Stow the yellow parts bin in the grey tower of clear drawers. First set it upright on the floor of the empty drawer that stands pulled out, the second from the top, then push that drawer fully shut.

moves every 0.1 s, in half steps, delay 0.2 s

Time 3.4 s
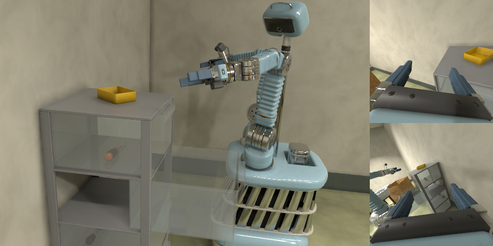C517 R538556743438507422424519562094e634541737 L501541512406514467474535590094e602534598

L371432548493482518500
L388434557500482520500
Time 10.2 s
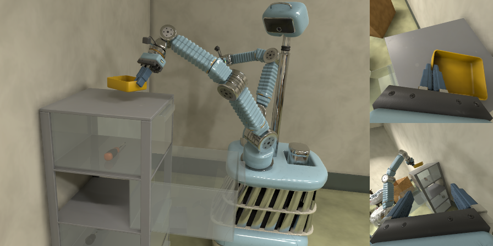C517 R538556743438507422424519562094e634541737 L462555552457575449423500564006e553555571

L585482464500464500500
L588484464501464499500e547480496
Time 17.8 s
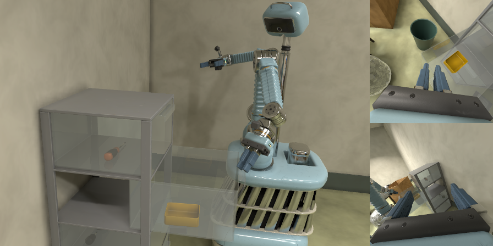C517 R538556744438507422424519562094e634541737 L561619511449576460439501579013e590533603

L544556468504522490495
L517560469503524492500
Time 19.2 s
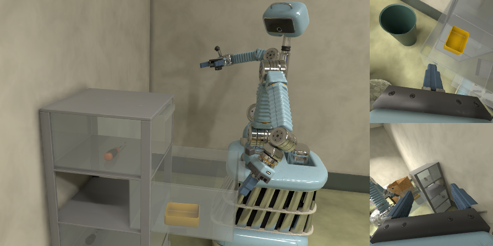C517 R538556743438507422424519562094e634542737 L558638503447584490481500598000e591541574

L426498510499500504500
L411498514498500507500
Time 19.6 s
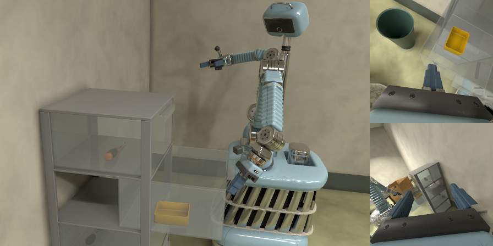C517 R538556743438507422424519562094e634542737 L547638505445583489481500598000e590541574

L395496516498500513500
L395496516498500513500
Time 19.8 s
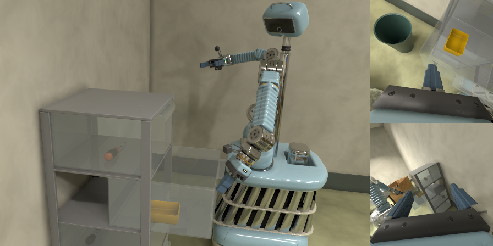C517 R538556743438507422424519562094e634542737 L537638507443581489481500598000e589541573

L395496516498500513500
L397496517497502511500
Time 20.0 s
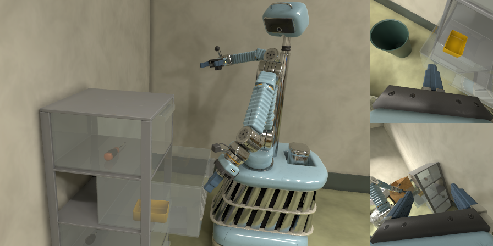C517 R538556743438507422424519562094e634542737 L526638508440579488481500598000e588542572

L402494514498502510500
L412494513500500508500
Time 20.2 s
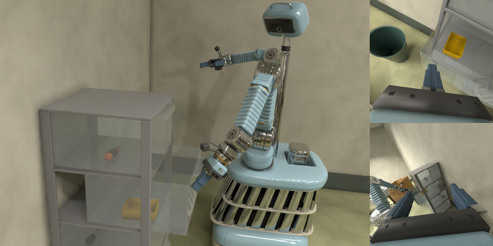C517 R538556743438507422424519562094e634542737 L515638510437576488481500598000e586543569

L428494512498500507500
L442496509
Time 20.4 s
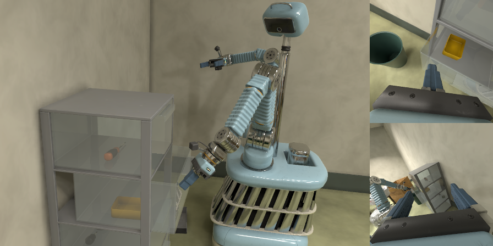C517 R538556743438507422424519562094e634542737 L504638511434574487481500598000e584545567

L455496508499500504500
L467496507e495510486
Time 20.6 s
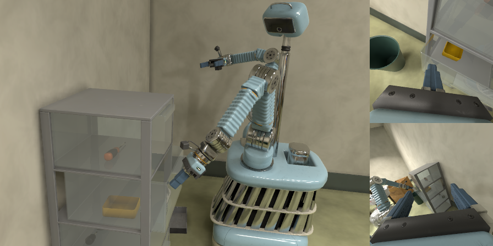C517 R538556743438507422424519562094e634542737 L496638512433573487481500598000e581547565

L477496505
L486496503501502501500
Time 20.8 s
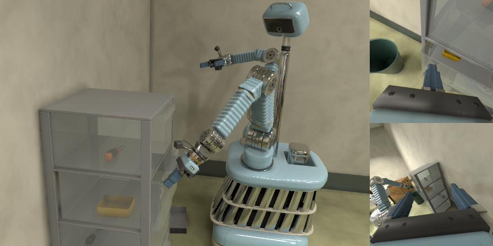C517 R538556743438507422424519562094e634542737 L491638513432572486481501598000e579548563

L490496501
hold
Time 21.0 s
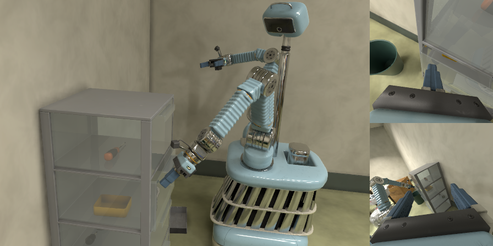C517 R538556743438507422424519562094e634541737 L489638514432572486480501598000e579549562

hold
hold
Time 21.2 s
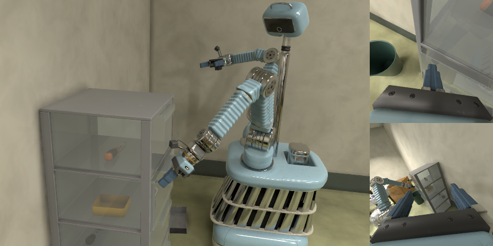C517 R538556743438507422424519562094e634542737 L488638514431572487481500598000e579549561

L500496500
L496496501
L491496503
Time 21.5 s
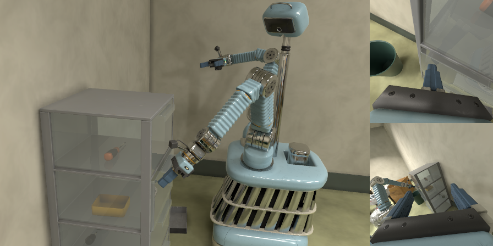C517 R538556743438507422424519562094e634542737 L487638514431571487481500598000e579549561

L489496503
L490496501
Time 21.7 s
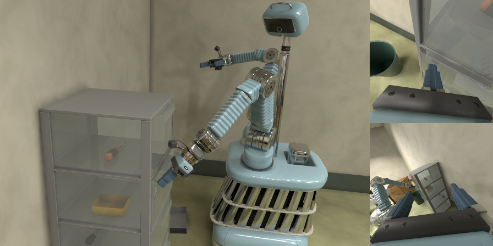C517 R538556743438507422424519562094e634541737 L487638514431571487481500598000e578549561

L491496503
L491496503
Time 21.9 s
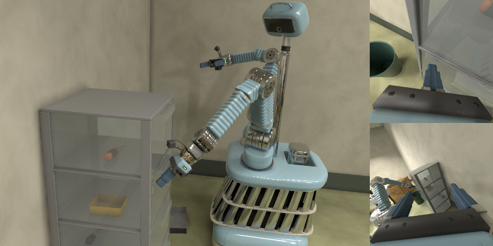C517 R538556743438507422424519562094e634541737 L485638514431571487481500598000e578550561

L490496501
L490496501
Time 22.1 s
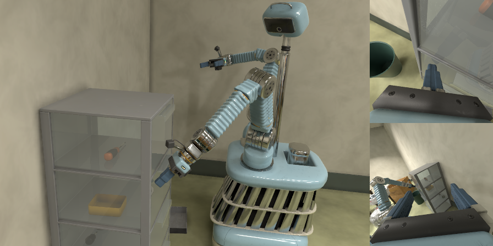C517 R538556743438507422424519562094e634541737 L484638514431571487481500598000e577550561

L500498500
L501496499
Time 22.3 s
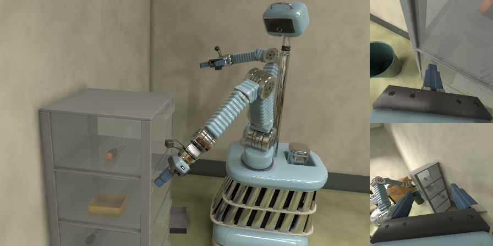C517 R538556743438507422424519562094e634541737 L484638514431572487481500598000e577550561

hold
hold
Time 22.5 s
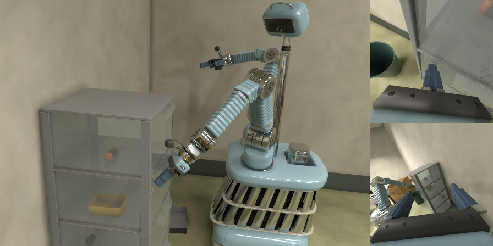C517 R538556743438507422424519562094e634542737 L484638514431572487481500598000e577550561

hold
L500496500
hold
L503496500
L510496499
L524492496
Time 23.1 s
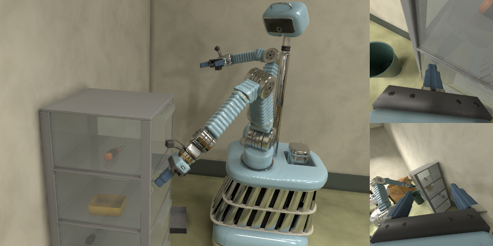C517 R538556743438507422424519562094e634541737 L484638514431572487481500598000e577550561

L540488498500500497540
L557482501500500494540
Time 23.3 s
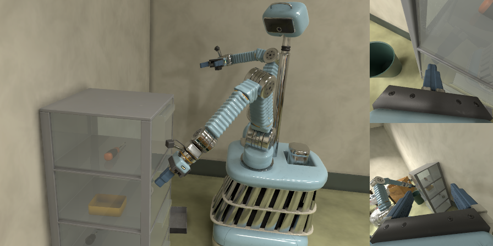C517 R538556743438507422424519562094e634541737 L485638514431571487482500598000e577550561

L571474501503500492540
L578468502503500489540
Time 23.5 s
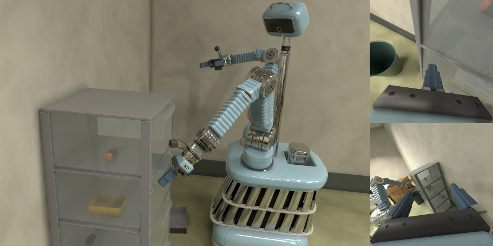C517 R538556743438507422424519562094e634541737 L489637514432572487482500598000e579548562

L576462504503500486540
L569462505502500487540
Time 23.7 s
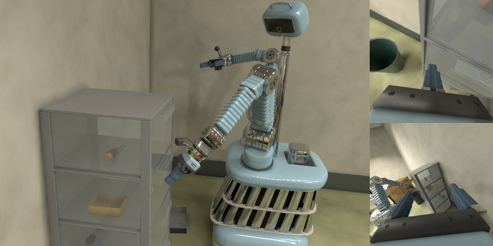C517 R538556743438507422424519562094e634541737 L496635514434574487481500598000e582545566

L556468506503500489540
L541476505503500492540
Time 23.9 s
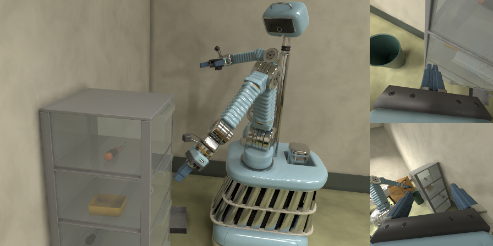C517 R538556743438507422424519562094e634541737 L503632514437577488481500598010e585542571

L525484503502500493540
L513490502501500496540
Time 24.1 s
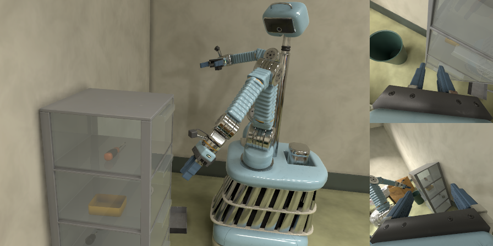C517 R538556743438507422424519562094e634542737 L509628515440579488481500598039e588540575

L506494500
L503496500500500500500
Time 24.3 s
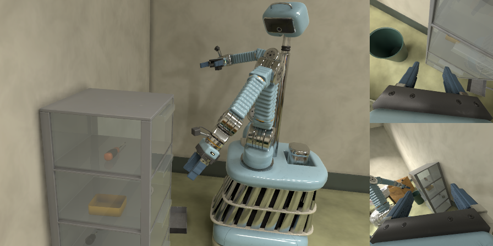C517 R538556743438507422424519562094e634542737 L512627515442581489481500598068e589540577

hold
hold
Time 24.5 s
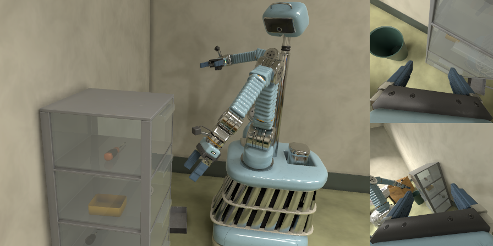C517 R538556743438507422424519562094e634542737 L513626515443581489481500598093e589539577

hold
hold
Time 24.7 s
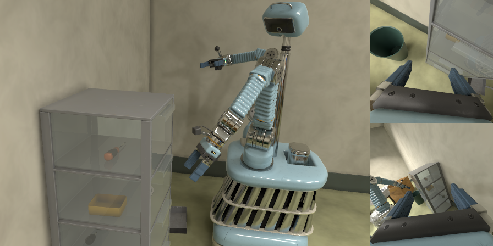C517 R538556743438507422424519562094e634541737 L513626515443581489481500598093e589539577

hold
L499498501
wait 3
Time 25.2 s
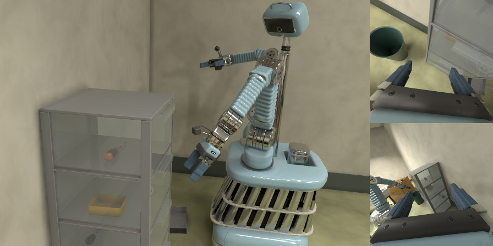C517 R538556743438507422424519562094e634541737 L513626516443581489481500598093e589539577

hold
hold
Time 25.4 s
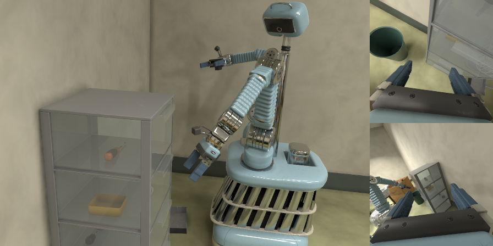C517 R538556743438507422424519562094e634541737 L513626516443581489481500598093e589539577

hold
hold
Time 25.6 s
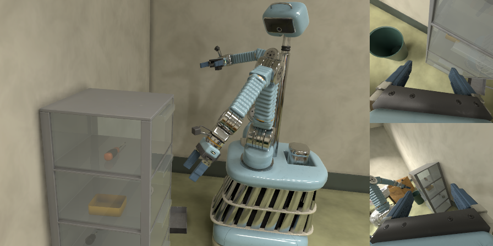C517 R538556743438507422424519562094e634541737 L513626516443581489481500598093e589539577

hold
hold
